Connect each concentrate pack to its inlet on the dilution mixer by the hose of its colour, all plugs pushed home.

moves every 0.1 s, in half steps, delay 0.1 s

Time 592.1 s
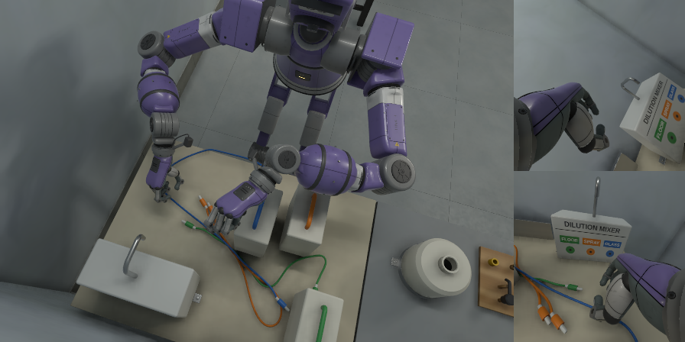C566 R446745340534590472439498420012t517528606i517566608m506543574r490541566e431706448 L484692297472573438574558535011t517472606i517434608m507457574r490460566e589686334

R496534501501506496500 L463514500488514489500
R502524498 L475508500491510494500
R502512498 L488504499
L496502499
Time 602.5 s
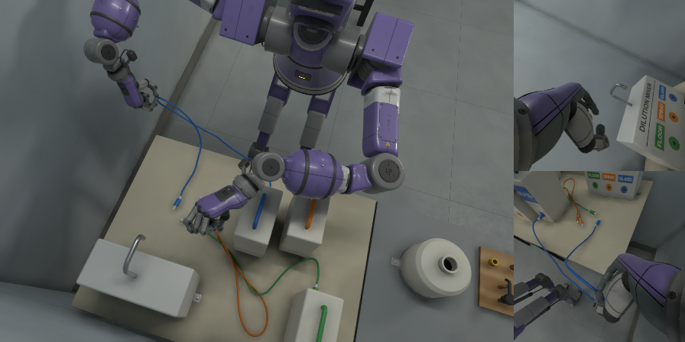C566 R434729414555572543493556417000t518537607i519552608m507545563r490543556e432653477 L477694296471569434580555522011t517472606i517434608m507457574r490460566e585686334

R571564477495492505500
R564560472494494507500
R551552465494494509500
R545546457493496511500
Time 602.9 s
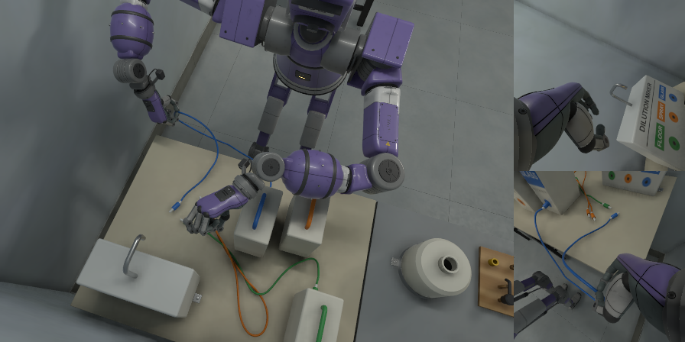C566 R447742408549575544495553415000t518537607i519552608m507545563r490543556e429658473 L477694296471569434580555522011t517472606i517434608m507457574r490460566e585686334

R542542452493496511500
R540542450491498512500t500507496
R538540451491498512500i501494497
R537538453493496513500i501494496
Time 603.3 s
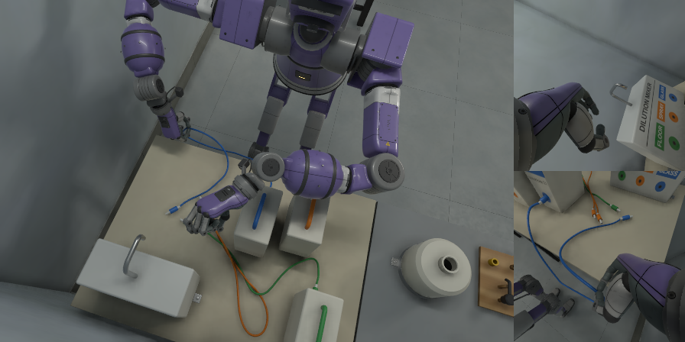C566 R455750398542581540492547412000t518537607i519552608m507545563r490543556e425668467 L477694296471569434580555522011t517472606i517434608m507457574r490460566e585686334

R535538457493496513500i501494497
R532534460493498511500t500504498i501496498m500500501
R526526469494498507500m500499502r500499501
R518518477497498505500m500499503r500499502
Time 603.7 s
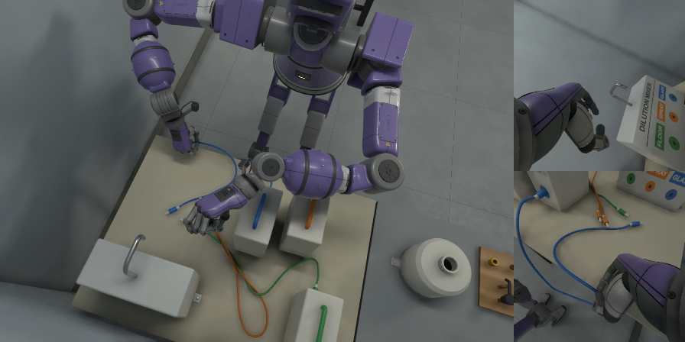C566 R462758390535586538491543410000t518536607i519552608m507545564r490543556e424680460 L477694296471569434580555522011t517472606i517434608m507457574r490460566e585686334

R509510488497500503500
Rm500500502r500500502
hold
hold
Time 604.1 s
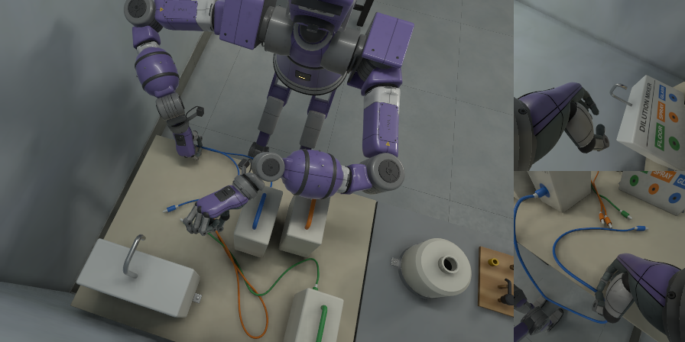C566 R463759388534587537491542410000t518536607i519552609m507544566r490542559e424682459 L477694296471569434580555522011t517472606i517434608m507457574r490460566e585686334

hold
hold
hold
R498502502
